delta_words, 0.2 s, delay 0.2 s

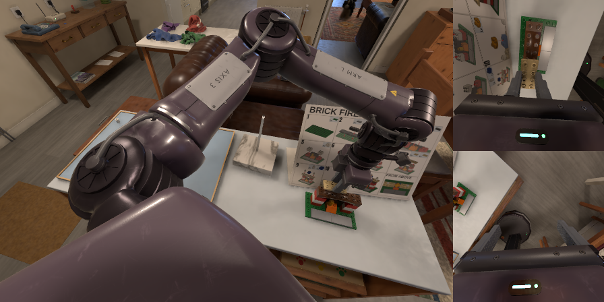R 514 283 -77, 4 100 1, 51 -1 -86, 110. L 331 500 280, 0 100 -1, -25 -1 -97, 25. Base. Head 54 50. Camera 635, 0 77 63, 100 0 0

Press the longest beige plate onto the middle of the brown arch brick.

R near 1 L right 30 down 10 near 10 cw 1 close 24 B500500500 E500500
